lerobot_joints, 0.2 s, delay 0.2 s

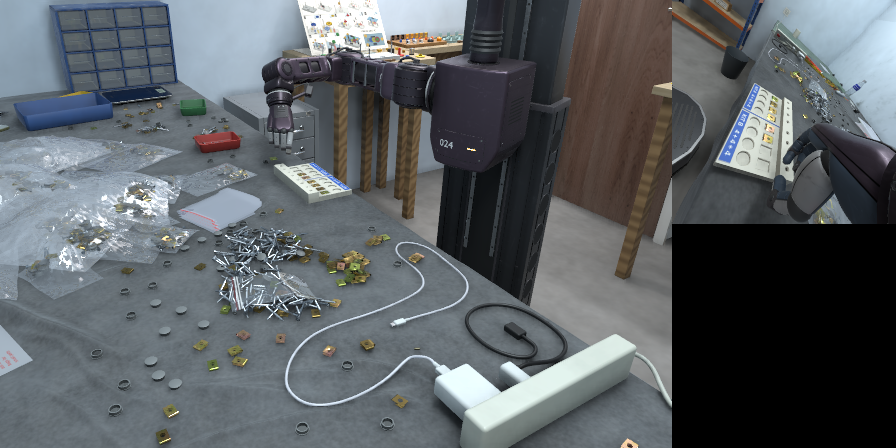R joints 97 116 -91 120 117 -70 -48, 274 -385 47, 0 0 -100, 67 74 0, 8, tips 14 25 90, 15 54 92, 5 37 62, -8 34 55, -18 33 50. Torso joints 444. Base. Camera 1184 550 512, -68 -58 -45, -65 76 1
{"j1.pos": 96.6, "j2.pos": 116.4, "j3.pos": -91.5, "j4.pos": 119.8, "j5.pos": 116.6, "j6.pos": -69.6, "j7.pos": -48.1, "grip.pos": 10, "thumb_x.pos": 14.4, "thumb_y.pos": 24.6, "thumb_z.pos": 90.2, "index_x.pos": 14.6, "index_y.pos": 54.3, "index_z.pos": 91.6, "middle_x.pos": 5.3, "middle_y.pos": 37.0, "middle_z.pos": 61.7, "ring_x.pos": -8.3, "ring_y.pos": 34.3, "ring_z.pos": 54.9, "little_x.pos": -18.3, "little_y.pos": 32.8, "little_z.pos": 50.0, "t1.pos": 444.3, "forward.pos": 0.0, "left.pos": 0.0, "turn_left.pos": 0.0}

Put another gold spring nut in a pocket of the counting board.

{"j1.pos": 92.7, "j2.pos": 122.6, "j3.pos": -89.1, "j4.pos": 110.8, "j5.pos": 116.1, "j6.pos": -67.0, "j7.pos": -47.3, "grip.pos": 10, "thumb_x.pos": 13.7, "thumb_y.pos": 24.1, "thumb_z.pos": 90.2, "index_x.pos": 14.3, "index_y.pos": 54.3, "index_z.pos": 91.6, "middle_x.pos": 5.3, "middle_y.pos": 37.0, "middle_z.pos": 62.2, "ring_x.pos": -8.3, "ring_y.pos": 34.3, "ring_z.pos": 54.7, "little_x.pos": -18.2, "little_y.pos": 32.8, "little_z.pos": 50.1, "t1.pos": 444.4, "forward.pos": 0.1, "left.pos": 0.0, "turn_left.pos": 0.0}
